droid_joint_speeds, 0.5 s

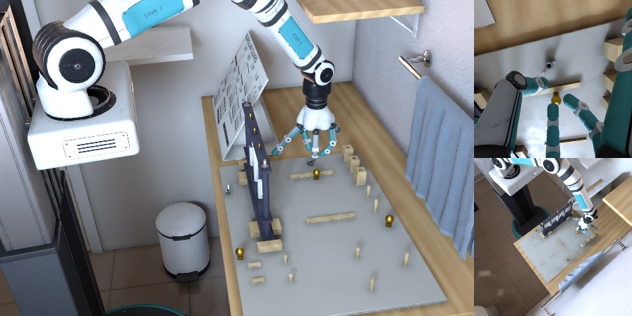R joints -17 67 76 0 37 90, 647 186 819, 0 0 -100, 30 -95 0, 31, tips 0 -24 146, 113 -36 129, 14 19 147, -14 19 146, -113 -36 129. Torso joints 801. Camera 199 -989 1635, 15 82 -55, 97 -22 -6

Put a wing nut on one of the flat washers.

[-0.07, 0.15, -0.16, 0.00, 0.00, 0.19, 0.80, 0.000, 0.000, 0.000, 0.000, 0.000, 0.000, 0.000, 0.000, 0.000, 0.000, 0.000, 0.000, 0.000, 0.000, 0.000, 0.000]
